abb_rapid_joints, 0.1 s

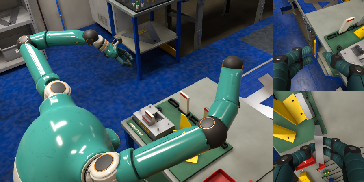R joints 119 53 -84 64 -74 96 -122, 602 -198 211, 1 0 -100, 93 -36 1, 7, tips 0 -12 145, 12 13 146, -12 13 146. L joints 95 119 -66 129 -73 43 -82, 466 317 250, 63 -34 -70, -48 -88 0, 25, tips 0 22 145, 12 -21 146, -12 -21 146. Torso joints 442. Base. Camera -90 -722 1038, 37 67 -64, 84 -54 -8
T_ROB_R: MoveAbsJ [118.9,53.3,-84.0,64.5,-73.8,95.8,-121.8], vmax, fine, tool0;
T_ROB_R: g_MoveTo 7.5;
T_ROB_R: Set_thumb [0.0,-11.6,144.8];
T_ROB_R: Set_index [11.5,12.9,146.2];
T_ROB_R: Set_middle [-11.5,13.1,146.3];
T_ROB_L: MoveAbsJ [95.2,118.6,-66.3,128.6,-73.2,43.5,-81.6], vmax, fine, tool0;
T_ROB_L: g_MoveTo 25.3;
T_ROB_L: Set_thumb [0.0,21.5,145.2];
T_ROB_L: Set_index [11.5,-21.1,146.5];
T_ROB_L: Set_middle [-11.5,-20.6,146.5];
Set_torso [442.1];
Set_base [0.0,0.0,0.0];

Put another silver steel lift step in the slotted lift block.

T_ROB_R: MoveAbsJ [123.4,52.0,-85.4,60.2,-71.6,99.4,-109.7], vmax, fine, tool0;
T_ROB_R: g_MoveTo 0.0;
T_ROB_R: Set_thumb [0.0,16.6,127.0];
T_ROB_R: Set_index [11.5,-10.3,134.9];
T_ROB_R: Set_middle [-11.5,-10.1,135.0];
T_ROB_L: MoveAbsJ [95.2,118.8,-66.4,128.6,-73.0,43.4,-81.8], vmax, fine, tool0;
T_ROB_L: g_MoveTo 25.6;
T_ROB_L: Set_thumb [0.0,21.9,144.9];
T_ROB_L: Set_index [11.5,-21.4,146.5];
T_ROB_L: Set_middle [-11.5,-20.6,146.2];
